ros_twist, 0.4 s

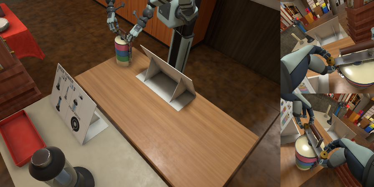R 515 -19 251, -25 27 -93, 73 68 0, 32, tips 13 17 104, 20 61 105, 5 61 105, -8 34 55. L 477 129 250, 23 -31 -92, -82 -57 -1, 32, tips 13 -17 104, 20 -62 105, 5 -61 105, -8 -34 55. Base. Camera 929 1106 979, -31 -55 -77, -89 46 2

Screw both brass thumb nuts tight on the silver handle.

right_twist: {linear: {x: 0.000, y: 0.004, z: -0.001}, angular: {x: 0.01, y: -0.03, z: 0.00}}
right_gripper: {position: 0.023}
right_thumb: {thumb_x: 0.000, thumb_y: 0.011, thumb_z: 0.001}
right_index: {index_x: 0.000, index_y: -0.010, index_z: 0.000}
right_middle: {middle_x: 0.000, middle_y: -0.013, middle_z: 0.000}
right_ring: {ring_x: 0.000, ring_y: 0.000, ring_z: 0.000}
left_twist: {linear: {x: 0.001, y: 0.005, z: -0.001}, angular: {x: 0.00, y: 0.00, z: 0.00}}
left_gripper: {position: 0.023}
left_thumb: {thumb_x: -0.002, thumb_y: -0.013, thumb_z: 0.000}
left_index: {index_x: 0.000, index_y: 0.008, index_z: 0.000}
left_middle: {middle_x: 0.000, middle_y: 0.012, middle_z: 0.000}
left_ring: {ring_x: 0.000, ring_y: 0.000, ring_z: 0.000}
cmd_vel: {linear: {x: 0.000, y: 0.000}, angular: {z: 0.000}}
